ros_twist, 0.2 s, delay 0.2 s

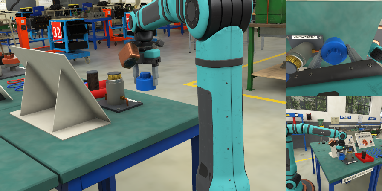R 569 -240 110, 0 0 -100, -97 -23 0, 73. Base. Camera -379 616 423, 72 -64 -28, -67 -74 -6

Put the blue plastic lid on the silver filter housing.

twist: {linear: {x: 0.213, y: 0.063, z: 0.106}, angular: {x: 0.00, y: 0.01, z: 0.97}}
gripper: {position: 0.063}
cmd_vel: {linear: {x: 0.000, y: 0.000}, angular: {z: 0.00}}
